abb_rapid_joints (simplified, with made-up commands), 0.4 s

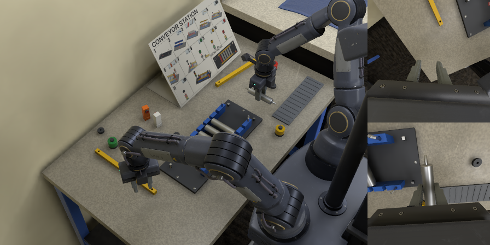R joints 16 28 13 112 -38 46 23, 420 -254 103, 0 0 -100, 1 -100 0, 24. L joints 14 17 -2 95 -21 64 -42, 434 376 216, 0 0 -100, -56 -83 0, 34. Torso joints 529. Base. Camera -188 850 1447, 43 -47 -77, -76 -65 -3
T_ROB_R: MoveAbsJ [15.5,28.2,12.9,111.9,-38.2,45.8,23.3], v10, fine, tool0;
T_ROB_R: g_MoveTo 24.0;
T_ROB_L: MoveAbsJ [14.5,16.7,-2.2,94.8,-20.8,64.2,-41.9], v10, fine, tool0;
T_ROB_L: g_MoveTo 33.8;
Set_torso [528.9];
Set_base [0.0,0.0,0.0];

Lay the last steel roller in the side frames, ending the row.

T_ROB_R: MoveAbsJ [3.2,35.3,16.5,104.8,-38.2,51.9,36.7], v300, fine, tool0;
T_ROB_R: g_MoveTo 0.0;
